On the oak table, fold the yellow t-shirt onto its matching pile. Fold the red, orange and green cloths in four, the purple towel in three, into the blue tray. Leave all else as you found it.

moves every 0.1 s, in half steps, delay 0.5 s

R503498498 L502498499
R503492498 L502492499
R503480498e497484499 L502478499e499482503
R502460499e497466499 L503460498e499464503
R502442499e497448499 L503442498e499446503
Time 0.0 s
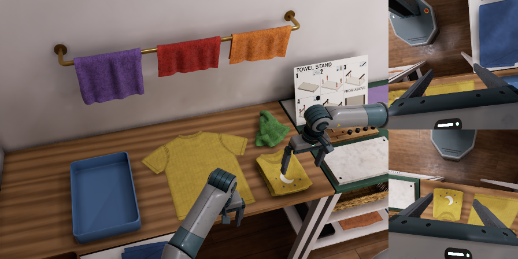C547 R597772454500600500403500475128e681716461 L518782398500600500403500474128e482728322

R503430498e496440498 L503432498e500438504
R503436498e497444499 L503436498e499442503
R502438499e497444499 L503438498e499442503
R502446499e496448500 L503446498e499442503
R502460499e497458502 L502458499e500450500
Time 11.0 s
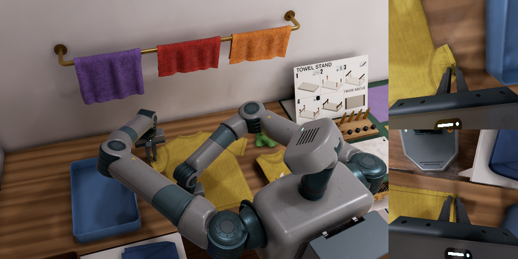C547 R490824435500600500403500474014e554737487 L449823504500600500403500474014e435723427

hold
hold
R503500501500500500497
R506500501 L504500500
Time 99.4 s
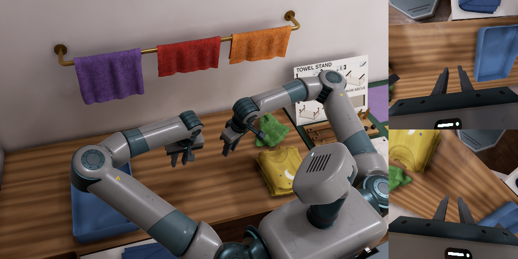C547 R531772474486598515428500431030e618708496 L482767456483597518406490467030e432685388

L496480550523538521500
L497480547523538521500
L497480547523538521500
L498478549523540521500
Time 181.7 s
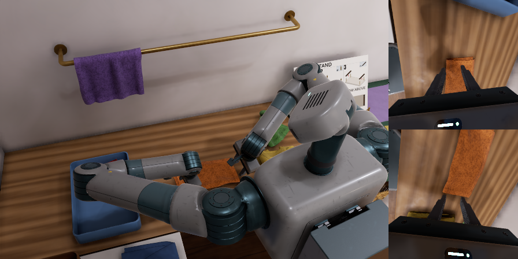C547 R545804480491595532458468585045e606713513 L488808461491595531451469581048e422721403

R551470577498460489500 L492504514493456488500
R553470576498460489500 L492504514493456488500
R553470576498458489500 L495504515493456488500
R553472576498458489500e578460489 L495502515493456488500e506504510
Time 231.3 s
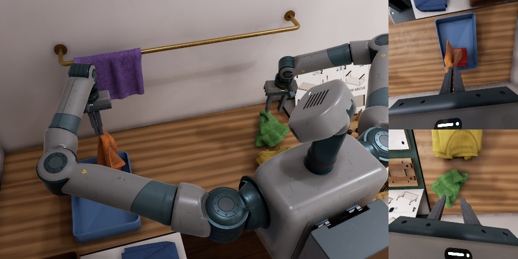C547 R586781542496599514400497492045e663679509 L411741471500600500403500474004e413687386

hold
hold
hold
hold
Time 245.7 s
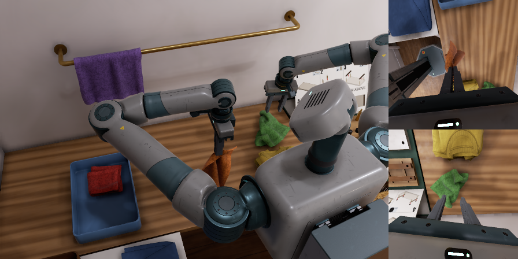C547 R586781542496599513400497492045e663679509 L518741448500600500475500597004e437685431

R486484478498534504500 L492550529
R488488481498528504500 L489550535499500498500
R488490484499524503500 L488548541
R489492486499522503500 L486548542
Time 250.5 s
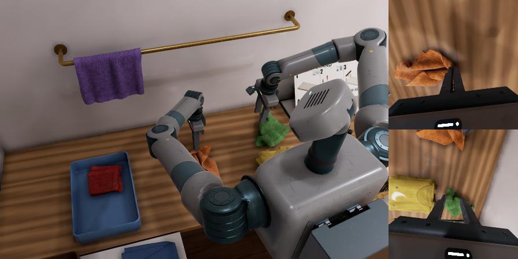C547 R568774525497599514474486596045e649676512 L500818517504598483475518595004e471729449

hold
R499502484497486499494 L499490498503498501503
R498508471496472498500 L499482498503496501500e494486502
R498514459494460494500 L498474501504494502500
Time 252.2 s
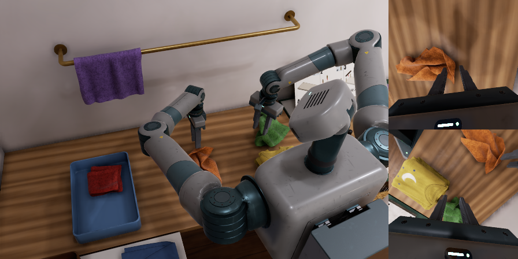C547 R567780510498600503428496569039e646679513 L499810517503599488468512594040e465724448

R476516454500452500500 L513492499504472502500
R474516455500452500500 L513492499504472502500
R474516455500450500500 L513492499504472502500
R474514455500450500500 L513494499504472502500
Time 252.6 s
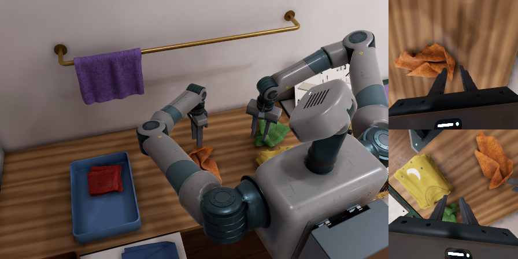C547 R565783502500600500410500545039e641680514 L501807518502600491458509590040e464723448

R476516454500450500500e453506504 L513494499504472502500
R476516454500452500500 L513494499504472502500
R476516454500452500500 L514492500504472502500
R476516454500452500500 L514492500504472502500
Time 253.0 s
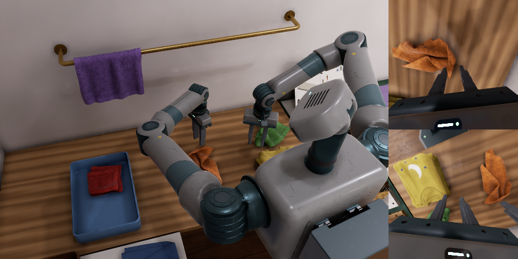C547 R561786496500600500402500519039e635681515 L503806518502600494444507583040e463723448

R476516454500452500500 L514492500504474502500e505496504
R476514454500452500500 L513492499504474502500
R476514454500452500500 L513492499504472502500
R475516457500450500500 L513492499504472502500
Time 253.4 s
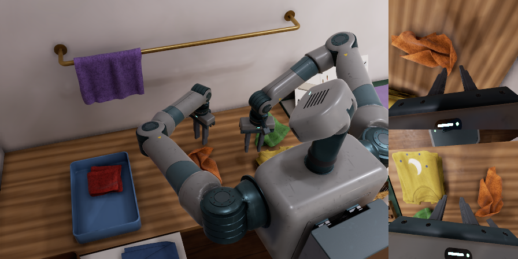C547 R557789489500600500400500492039e628683516 L505805518501600496432504573040e463723447

R474518462498450501500e453508497 L513494499503470501500
R472518468498452501500 L514498500503468501500
R471518473500452500500 L516500499500466500500
R472520478500452500500 L516502499500466500500
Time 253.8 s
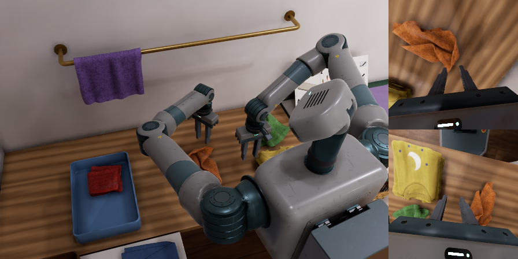C547 R553791482500600500406500466039e620684516 L507805519501600498422502562040e464723448

R471520480501452502500 L514500500500464500500
R471520480501452502500 L513502499500464500500
R471520480500452500500 L513502499500464500500
R471520480500450500500 L513502499500464500500
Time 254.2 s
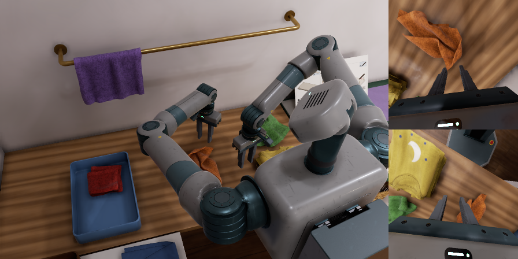C547 R549794476500600500419500442039e612686516 L509804519500600500413500549040e464723448

R472522482500450500500 L513502499500464500500
R472522482500450500500e456504490 L514502500500462500500
R472520482501452502500e454506487 L516502499500464500500
R471520480501452502500 L516502499501464502500e516504506
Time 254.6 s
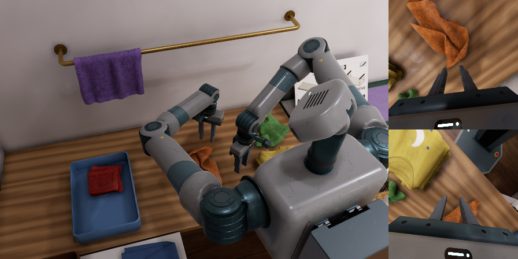C547 R545798473500600500437500422039e605687515 L512804519500600500405500531040e466725449

R472520482500452500500 L516502499501464502500e512502504
R469520482500452500500 L514500500502464499500
R471520480500452500500 L514502500502464499500
R472520482501454502500 L513502499500464500500
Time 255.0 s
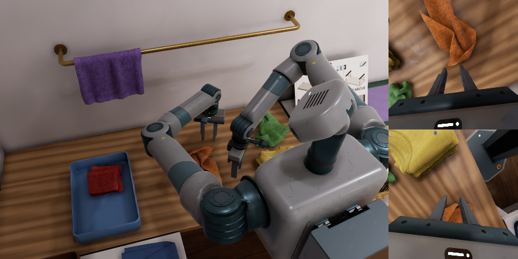C547 R540801470500600500461500408039e598689513 L514805520500600499401500511040e468726449

R480514487501466502500 L511500498500474500500
hold
R497502495500492500500
hold
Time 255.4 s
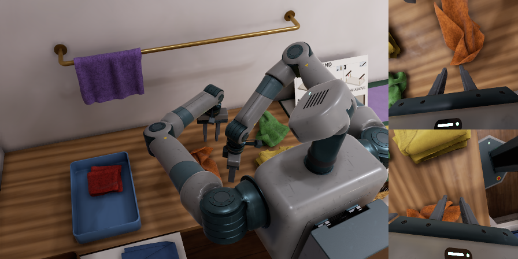C547 R535805468500600500487500401039e591690511 L516806520500600500400500491040e470727450

hold
hold
hold
hold
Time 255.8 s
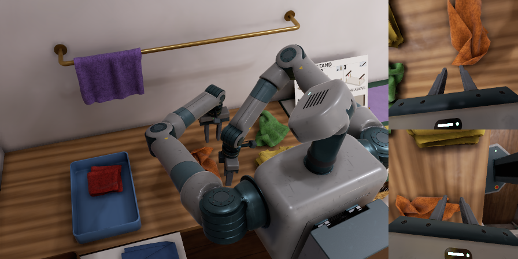C547 R532807466500600500507500400039e586691509 L518806520500600500403500475040e471728450

R502498499 L502498499
hold
hold
L502498499
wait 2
R493506504504488502500 L501506494499490503500
R486512509508476502500 L499514491498480504500
R481518515511466502500 L500522488499472506500
R479520516514462503500 L499526487499468506500
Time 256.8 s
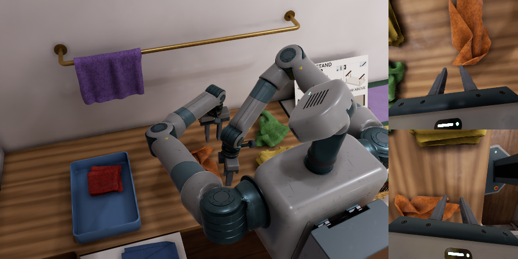C547 R532808466500600500508500400039e586691509 L518806520500600500403500475040e471728450

R477522517512462504500 L499528487499468506500
R480526513511466502500 L499530487497470507500
R488538510508476502500 L499540491
R493546504 L500548496
R498538501 L501540497
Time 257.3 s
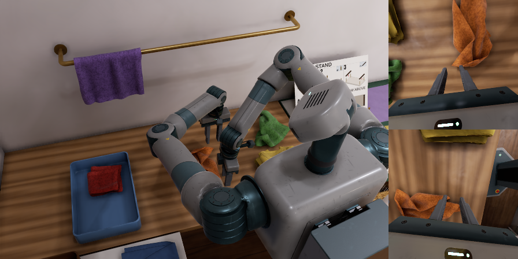C547 R530809467499600503518503402039e583692508 L518808520499600499406498467040e472729450

L501522497
L501508497
R499502498
hold
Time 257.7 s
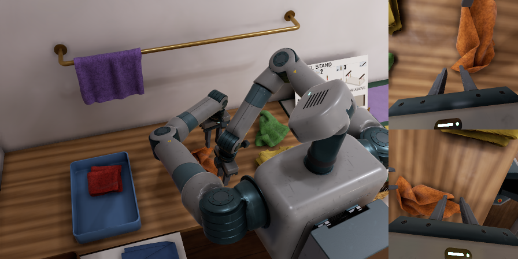C547 R527814469497600508536509407039e580694507 L518813518496600497412495452040e474732450

hold
R502504499 L502504499
R502510499 L502510499
R502514499 L502516499
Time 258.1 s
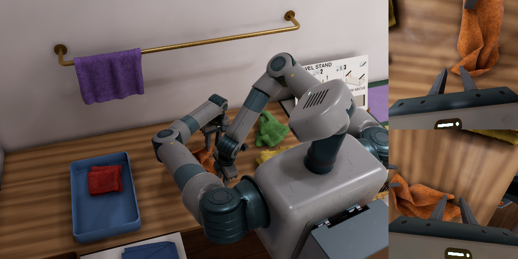C547 R526819470496600509538510408039e579697506 L518819518495600497413494451040e476735449

R501516497 L501518497
R501518497 L501518497
R501516497 L501516497
R501512497 L499510498
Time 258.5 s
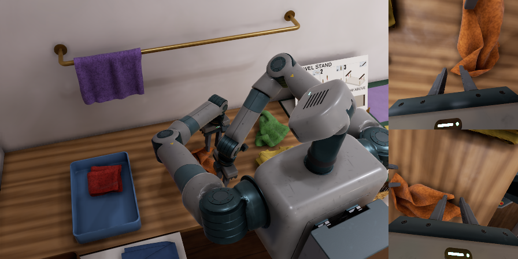C547 R526819470496600509538510408039e578698506 L518819518495600497413494451040e476735449

hold
hold
L501500497
hold
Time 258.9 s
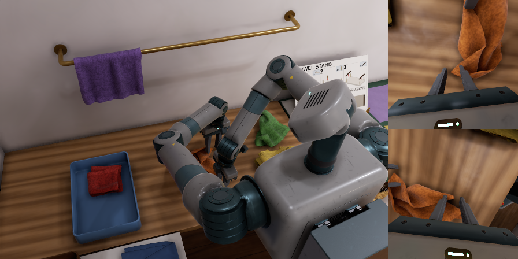C547 R526822470496600509538510408039e578700506 L518822518495600497413494451040e477737449

hold
R499500503500500500497 L497500495500498500497
R499500506500500500496 L493500493
R496502509 L490500492502500499497
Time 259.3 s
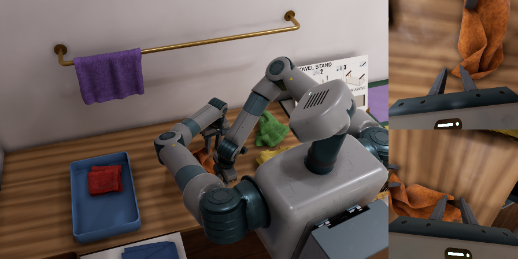C547 R526823470496599509538510408039e578701506 L518823518495600497413494451039e477737449

R496502512500500500497 L487500491
R495502515 L487500491500500500497e492496498
R497500514499500498497 L487500491
L491500494500500500497
R499502506500500500497
R499502503500500500500 L498500497500500500497
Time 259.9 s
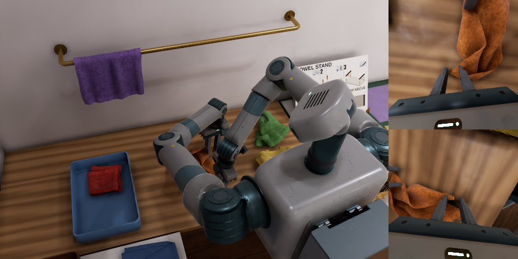C547 R526823471495599510538511408035e578701506 L517823517495600497413494450033e476738448

R501502502500500500497 L498500497
L499500498500500500497
R502502499500500500497
L499500498500500500497
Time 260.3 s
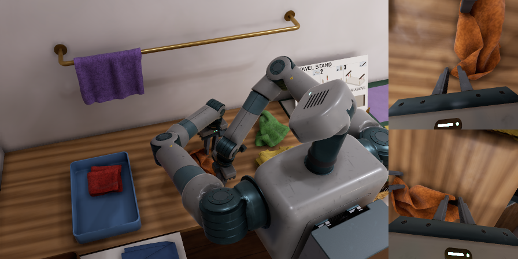C547 R525823473496599509538510408029e579701506 L515823516495600497413494451027e474737448

R503502498499500498497
L501500497500500500497
R503502498499500498497
R503502498499500498494 L502500499500500500495
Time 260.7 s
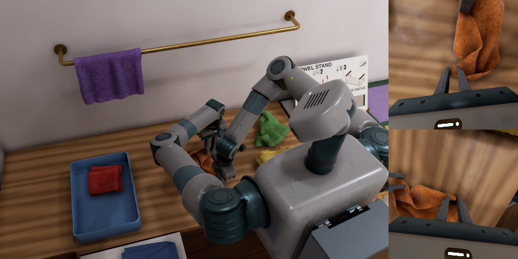C547 R525823473495599509538510408023e579701506 L515823516495600497413494451021e474737447

R503502498500500500495
R502500499500500500496 L499498498502500499497
hold
R501500502499500498497 L498498497502498499497
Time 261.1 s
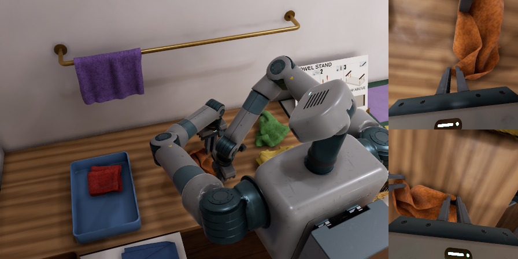C547 R525823473495599509538511408017e579701506 L515823516495600497413494451016e474737447

hold
R500500500
hold
hold
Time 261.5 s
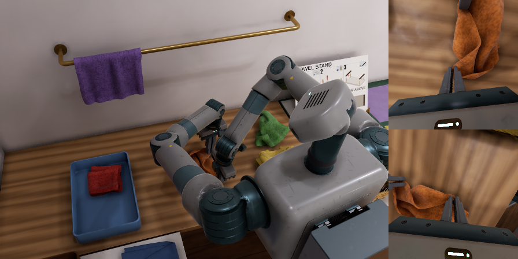C547 R525823473495599510538511408007e579701506 L515823516495600497413494451006e474737447

R501482497498514501492 L499480498499502498500
R501464494496530500500 L499462498498504497500
R501448490493542500500 L497446499498506494500
R501440487492546498500 L498438497498506494500
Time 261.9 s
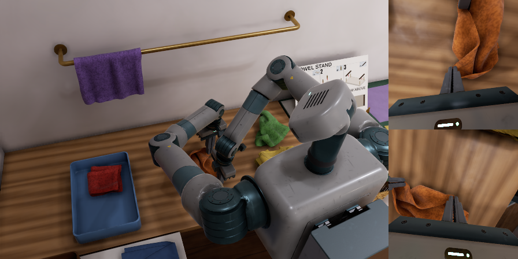C547 R525823473496600509538510408003e579700506 L514823516495600498413495450003e473737447

R503438486492548498500 L497436495498506494500
R503438486492548498500e517466508 L498436497498506494500e488482503
R501438487494550502500e516466506 L496438498498508494500e483464506
R500438486498550504500 L495438496497508495500e485464507
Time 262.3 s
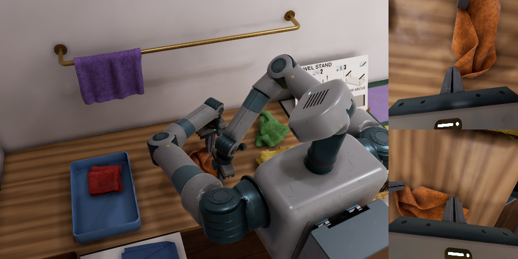C547 R525820473496600508530509405002e580699506 L514820516496600497413496451003e472736447

R499438484500550504500 L495438496496508498500
R499438484502550503500 L495436496496508498500
R499440484502550503500 L494438494496508498500
R499440484502548503500 L494438494496508498500
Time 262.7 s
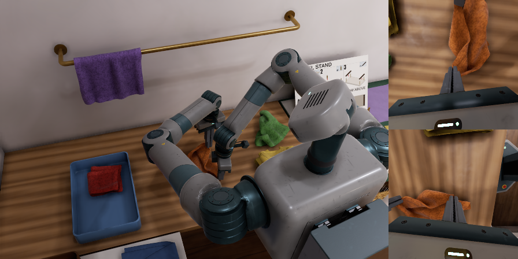C547 R525810471499600504504504400002e582695508 L514810515500600497411498454003e468732447

R499440484503548505500 L494438494494508499500
R501440483503550505500 L497438495494508499500
R499438484505550504500 L495438496494508499500
R501438483502550503500 L497438495496508498500
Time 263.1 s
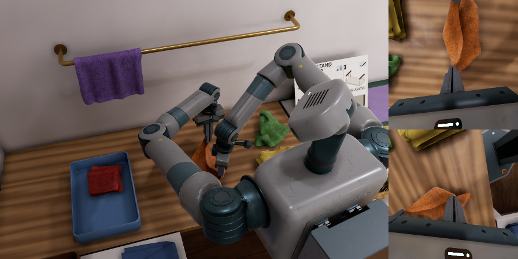C547 R525801469498600505477504403002e584689508 L513801515501600495409499458003e466726447

R498436482502548503500 L494438494496508498500
R497436483502546503500e495458492 L492434495496508498500e495460508
R494432483502542503500 L489430493
R491428482502540503500 L486426492497506499500
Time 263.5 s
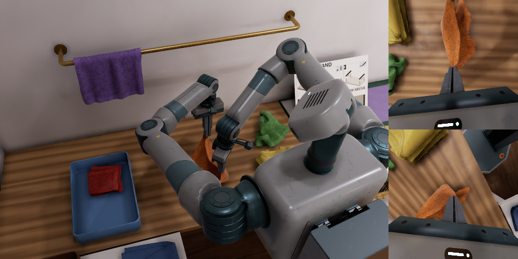C547 R524791467497600507451505413002e584684508 L512791515502600492407499462003e464722448

R488424481500538504500 L485422491497506499500
R488422481500536504500 L485422491497506499500
R488422481500536504500 L486420492497506499500
R488422481502536506500 L486420492497506499500
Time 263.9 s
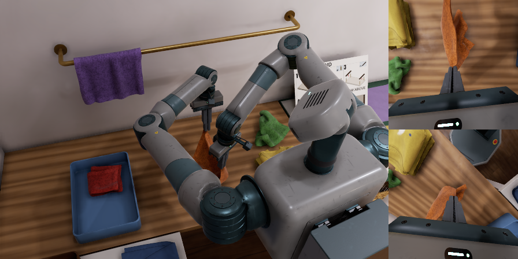C547 R524781465497599510430505429002e584678507 L511781514503599490406499466003e463716449

R488422481502536506500e494446480 L486420492497506499500e490436504
R488422481500536504500 L485422491497506499500e491432501
R487420480500536504500 L485420491499506498500e490432499
R488426481500534504500 L485424491499506498500e493438500
